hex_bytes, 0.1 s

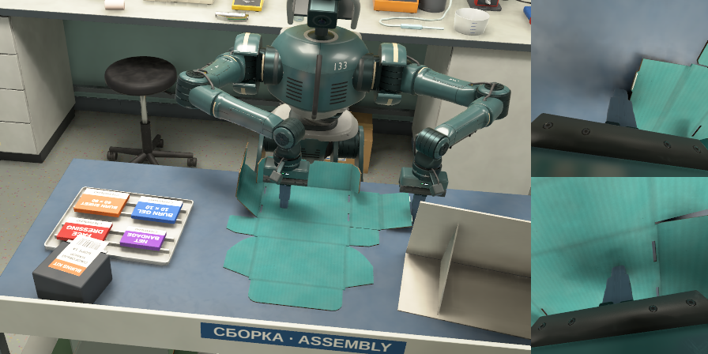R 82 998 1311, 0 100 0, -99 0 12, 0. L 418 998 1282, -2 100 0, -99 -2 12, 0. Base. Camera 1013, 2 57 82, 100 -3 0

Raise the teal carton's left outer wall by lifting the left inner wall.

800800800800800800FF87F882C7D8800800800FFF800800800
